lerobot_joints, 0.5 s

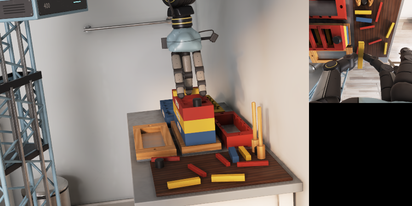R joints 3 50 -7 113 18 17 43, 643 -95 242, 1 0 -100, 37 -93 1, 13, tips 0 -19 175, 30 115 165, 0 17 178, -30 115 165. Torso joints 819. Base. Camera 1041 -1423 537, -35 91 -24, 94 33 -9
{"j1.pos": 3.2, "j2.pos": 50.3, "j3.pos": -7.2, "j4.pos": 112.8, "j5.pos": 18.1, "j6.pos": 17.4, "j7.pos": 43.1, "grip.pos": 8, "thumb_x.pos": 0.0, "thumb_y.pos": -18.9, "thumb_z.pos": 175.3, "index_x.pos": 30.3, "index_y.pos": 114.7, "index_z.pos": 164.9, "middle_x.pos": 0.0, "middle_y.pos": 17.2, "middle_z.pos": 177.7, "ring_x.pos": -30.3, "ring_y.pos": 114.7, "ring_z.pos": 164.8, "t1.pos": 818.6, "forward.pos": 0.0, "left.pos": 0.0, "turn_left.pos": 0.0}

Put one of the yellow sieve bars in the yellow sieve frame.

{"j1.pos": -8.6, "j2.pos": 39.8, "j3.pos": -10.2, "j4.pos": 118.6, "j5.pos": 16.7, "j6.pos": 22.9, "j7.pos": 52.5, "grip.pos": 0, "thumb_x.pos": 0.0, "thumb_y.pos": -16.8, "thumb_z.pos": 174.6, "index_x.pos": 30.3, "index_y.pos": 114.4, "index_z.pos": 165.2, "middle_x.pos": 0.0, "middle_y.pos": 13.8, "middle_z.pos": 176.8, "ring_x.pos": -30.3, "ring_y.pos": 114.7, "ring_z.pos": 164.7, "t1.pos": 818.3, "forward.pos": 0.0, "left.pos": 0.0, "turn_left.pos": 0.0}
